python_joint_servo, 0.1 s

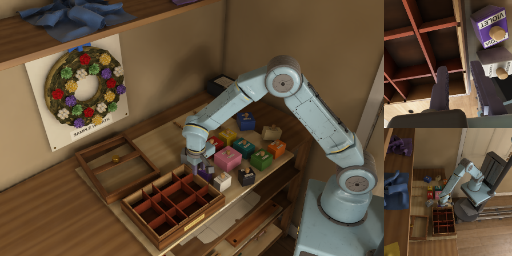R joints -5 37 6 101 -20 49 29, 573 84 116, 1 -2 -100, -44 -90 1, 28. Torso joints 530. Camera 243 956 1015, 29 -74 -60, -93 -37 0
arm.servo_j([-0.091, 0.646, 0.112, 1.768, -0.355, 0.848, 0.510])
arm.gripper.move(0.028)
torso.move(0.530)

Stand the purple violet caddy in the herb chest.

arm.servo_j([0.005, 0.637, 0.123, 1.800, -0.349, 0.831, 0.406])
